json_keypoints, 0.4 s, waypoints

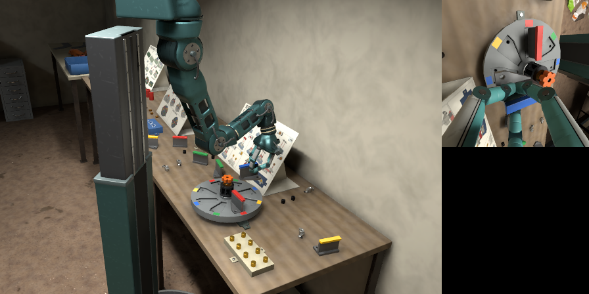R 293 258 157, -34 -25 -91, -93 -3 36, 2, tips 0 -6 151, 5 3 151, -13 8 152. Base. Camera 414 -1087 878, -17 89 -42, 98 20 3
{"arm": {"points": [334.5, 287.4, 265.5, 303.6, 257.8, 152.8, 283.1, 257.2, 160.8], "thumb": [0.0, -6.3, 150.7], "index": [5.3, 3.0, 151.4], "middle": [-13.4, 7.7, 152.0]}, "base": [0.0, 0.0, 0.000]}

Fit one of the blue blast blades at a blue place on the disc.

{"arm": {"points": [320.7, 301.1, 211.6, 300.6, 270.9, 95.3, 261.2, 266.5, 111.0], "thumb": [0.0, 13.9, 137.3], "index": [-22.5, -12.8, 127.5], "middle": [15.8, -9.1, 130.6]}, "base": [0.1, 0.0, 0.000]}
